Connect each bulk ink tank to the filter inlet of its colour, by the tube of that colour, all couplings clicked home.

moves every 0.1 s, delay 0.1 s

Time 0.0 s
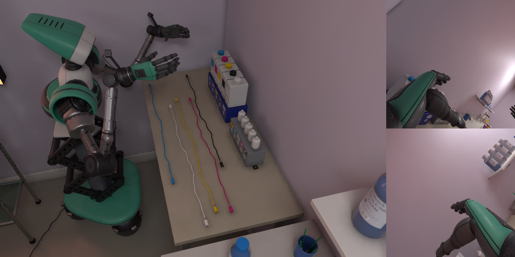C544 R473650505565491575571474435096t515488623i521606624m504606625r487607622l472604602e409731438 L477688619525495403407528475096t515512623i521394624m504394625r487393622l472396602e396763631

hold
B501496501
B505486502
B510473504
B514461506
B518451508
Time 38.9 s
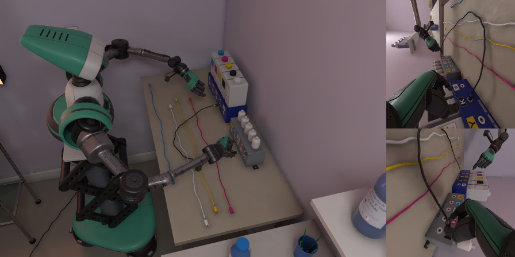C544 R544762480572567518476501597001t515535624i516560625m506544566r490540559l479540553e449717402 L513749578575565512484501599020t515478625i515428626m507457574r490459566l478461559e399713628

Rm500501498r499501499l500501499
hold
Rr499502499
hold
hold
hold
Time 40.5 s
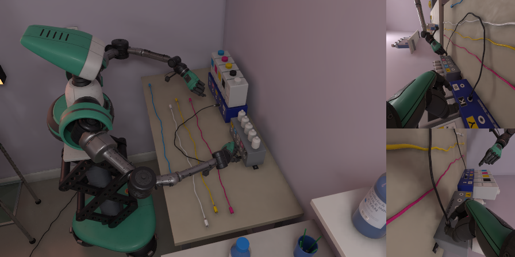C544 R551772482569570520473500596002t515535624i516560626m507545563r490543556l478542551e454723410 L513749578575565512484501599020t515478625i515428626m507457574r490459566l478461559e399713628

R504500501
R504500501
R504499501
R505499501
R506499500t500514495i502486495
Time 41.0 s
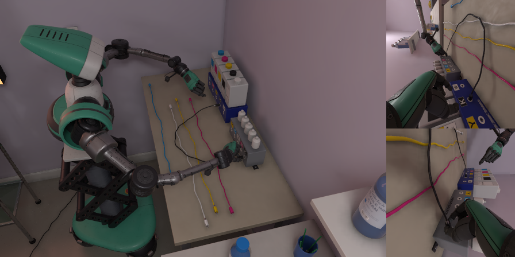C544 R553772482569570520473500596002t516535624i516560626m507545563r490543556l478542551e455724412 L513749578575565512484501599020t515478625i515428626m507457574r490459566l478461559e399713628

R506500500t500517494i502484494
Rt500519493i503481493
R505499500t500521492i504479492
Rt501523490i505476490e503496501
Rt501524489m500500499
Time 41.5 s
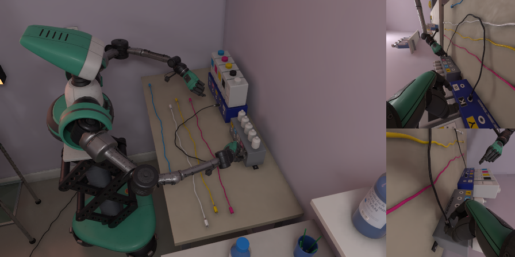C544 R553772482569570520473500596001t517536624i517560626m507545563r490543556l478542551e456724413 L513749578575565512484501599020t515478625i515428626m507457574r490459566l478461559e399713628

Ri504475489
Rt500523490
R504499500500500500500t500525489i505473488
R505499500499499502500t500527488i503471487
R506499500499498504500i503471486
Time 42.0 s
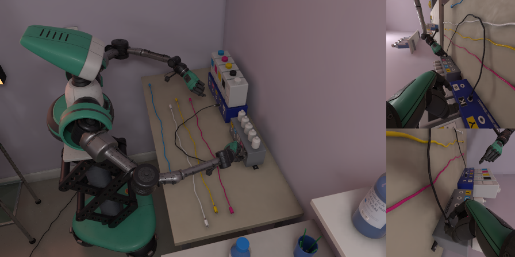C544 R554772482569570520473500596001t517537623i518560626m507545562r490543556l478542551e456723413 L513749578575565512484501599020t515478625i515428626m507457574r490459566l478461559e399714628

R508498500499498504500
R509498500499499503500
R510498499
R510500499
R511500499
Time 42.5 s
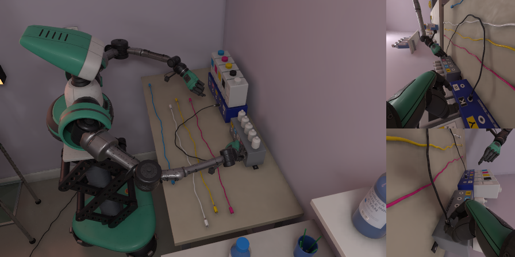C544 R554771483563574521469500595000t518537623i516560626m507545562r490543556l478542551e459722416 L512749578575565512484501599020t515478625i515428626m507457574r490459566l478461559e399714628

R512500499
Rt501526488
hold
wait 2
R504501500
R500501500
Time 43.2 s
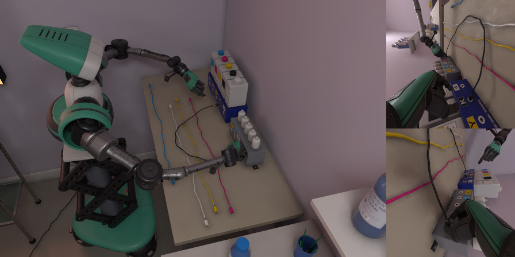C544 R555771483563574521469500595000t518537623i516560626m507545562r490543556l478542551e460722418 L512749578575565512484501599020t515478625i515428626m507457574r490459566l478461559e399714628

R497501500
R496500500
R496500501t501524490i505474488
Rt501520492i504477491r500501499
Rt502523490i505475489
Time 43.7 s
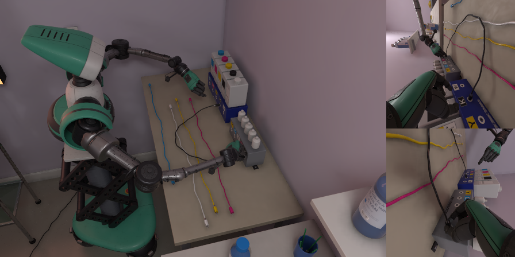C544 R555772483564574520470500595001t517537624i516560626m507545562r490543556l478542551e458722415 L513749578575566512484501599020t515478625i515428626m507457574r490459566l478461559e399714628

Rt502526488i505472487
R497500500t503528487i505471486
Rt502521492i504478491 L499499500500499500500t500497500i500503500
R498500500t501507498i501492498 L497500501501496500500t501492499i501508499
Rt500499500i500501500 L493501501500493500500t500498500i500503500
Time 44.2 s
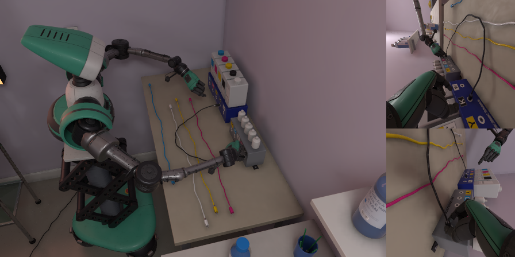C544 R555772483565574520470500595001t516536624i516560626m507545562r490543556l478542551e458722415 L513749578575566512483501599020t515478625i515429626m507457574r490459566l478461559e399713628

R499499500t500499500i500501500 L490502502500489500500
R498497500t500498500i500502500 L488503503500485500500
R496491500i500502500 L487503503500483500500
R492483498t500495500i499505500m500500502r500499501l500499501 L487504502499483501500
R487475494t499492500i499506500m500497504r500499502 L488503502499483500500
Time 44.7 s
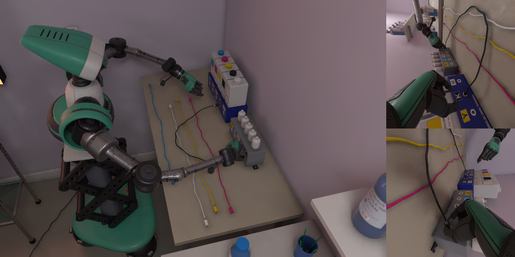C544 R554771483564574520470500595005t516533624i515562626m507545562r490543556l478542551e458722415 L509750579571566526466500594015t515475625i515432626m507457574r490459566l478461559e395713629

R483470490m500500505r500498506l501498505 L488503503499483500500
R483474485500504500500m500498505r500499504l501499504 L488503503500482500500
R486482482500509500500m500500507r500498507 L489502503500482500500
R489491481500514500500m500500505r500499505l501499503e482485477 L490503502500483500500e504505498
R491496480500517499500m500501504 L490503502500483500500
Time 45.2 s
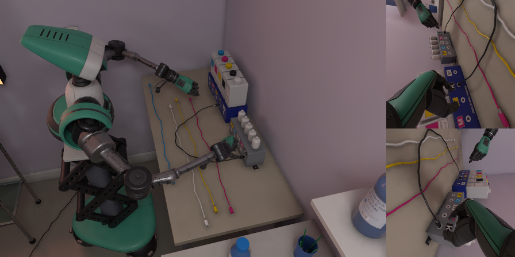C544 R547759478565574517474500597015t515526624i515569626m507543568r490541561l479540555e451716403 L502753581560567545439501579016t515475625i515432626m507457574r490459566l478461559e393717629

R491499477499518499500r500500502l500499503 L490503502500483500500
R490500474499519499500m499500502 L490503502499483500500
R490499473499519499500 L490503502499483500500
R489500473500519499500 L490503503500483501500
R490500472500519499500 L491503502500483501500
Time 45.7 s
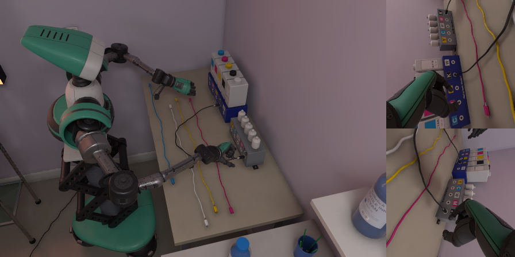C544 R542757463568573493508502600016t515525624i515569626m506543574r490540566l478539559e441709393 L496755583542568561416502555016t515475625i515432626m507457574r490459566l478461559e396720627

R490501472499520499500 L491504502500483501500
R491500473499520499500 L491504502500483500500
R492500474499520498500 L491505503500483500500
R493500475499519498500 L489506504500483501500
R493502477499519499500 L486507505500483501500e510505492
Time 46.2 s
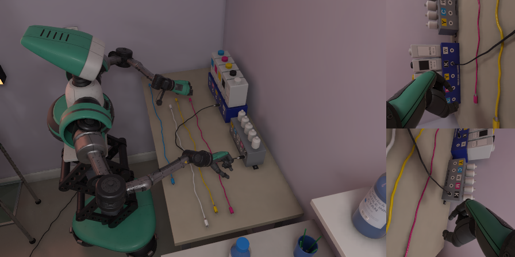C544 R537758449564572472539502592016t515525624i515569626m506543574r490540566l478539559e433707388 L491756585523568569405502530016t515475625i515432626m507457574r490459566l478461559e403725623

R493502478499520499500 L483509506500483501500
R493502479499520498500 L482510506500483500500
R494502478499519498500 L482511506500483501500
R494502477499519499500 L484510506500484501500
R491505469499520499500 L487510505500484501500
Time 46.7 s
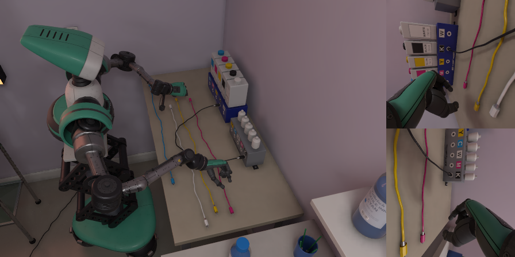C544 R533759435551569449570502571016t515525624i515569626m506543574r490540566l478539559e430706387 L481762588499569572400501497016t515475625i515432626m507457574r490459566l478461559e406729620

R488508461499520499500 L489510504500485501500
R487510457499519499500 L491508503500489500500
R487511460499519499500 L493505502500492500500
R489511466499518499500
R492511471499516499500 L499500501
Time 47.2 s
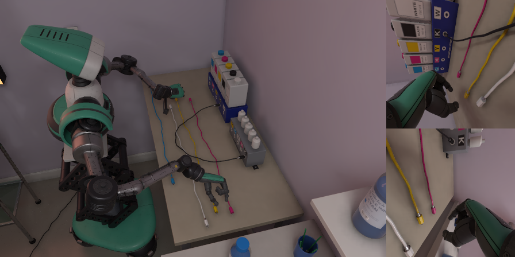C544 R527763416531568433590501543016t515525624i515569626m506543574r490540566l478539559e426705385 L475766590482569570403500474016t515475625i515432626m507457574r490459566l478461559e407732616

R494509478499513499500 L500500501
R495507485499509499500
R497503492500505500500
hold
hold
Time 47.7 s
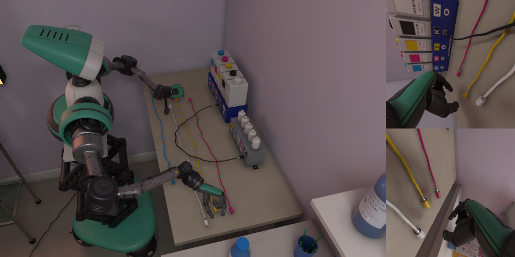C544 R523768405518567428597500524016t515525624i515569626m506543574r490540566l478539559e426705385 L474766590481569569404500473016t515475625i515432626m507457574r490459566l478461559e407733616

R500500501
hold
hold
R500500500
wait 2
R495504502 L497504496
R489509503 L493509492
R481514504499499500500 L488515487500501500500
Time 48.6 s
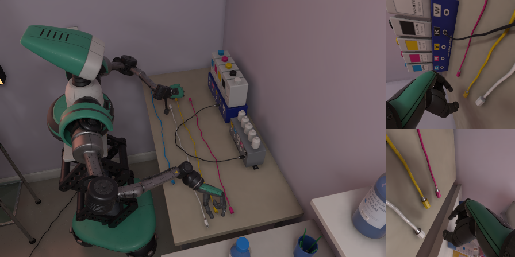C544 R523768405517567428597500523016t515525624i515569626m506543574r490540566l478539559e426705385 L474767590481569569404500473016t515475625i515432626m507457574r490459566l478461559e408733616

R477517504499498500500 L485519484
R478518504 L486520485500501500500e499508496
R484518503500499500500 L490519489
R491517502 L495516495500501500500
R496516500 L498515498
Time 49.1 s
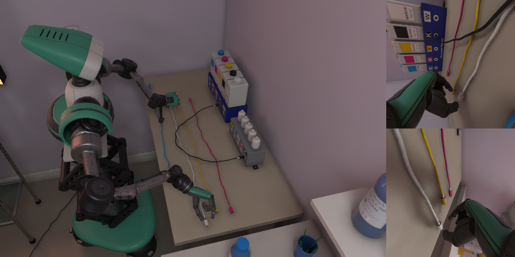C544 R513776407519567428597500525016t515525624i515569626m506543574r490540566l478539559e423705384 L468775584482569570403500475016t515475625i515432626m507457574r490459566l478461559e407737614

R499511500 L499512500
R500507500 L500508500
R500504501
L500501500
hold
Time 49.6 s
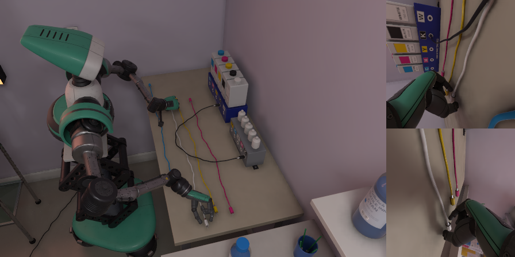C544 R512782407519567428597500525016t515525624i515569626m506543574r490540566l478539559e425706384 L468781583482569570403500475016t515475625i515432626m507457574r490459566l478461559e406739613

hold
R501499497t501505500i501492499 L500501501t500494500i500506500
R502498495 L500501502
R502500496500501500500 Lt501494500i501507500
R501502499t500504500i500495500 L499501502t501495500i501508500
Rt500503500i500496500 Lt501495500i501508500
